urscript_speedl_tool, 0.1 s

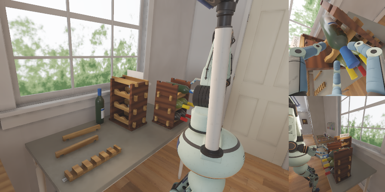R 429 309 1301, -68 42 60, 35 91 -24, 56, tips 0 -36 146, 31 18 146, -31 18 146. Base. Camera 663, 2 30 95, 100 -7 0

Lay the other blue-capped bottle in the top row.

speedl(in_tool([-0.100, -0.199, 0.005, -0.38, 0.01, -1.08]), a=5)
rq_move(151)
set_thumb([0.000, 0.000, 0.000])
set_index([0.000, 0.000, 0.000])
set_middle([0.000, 0.000, 0.000])
set_base([0.000, 0.000, 0.00])
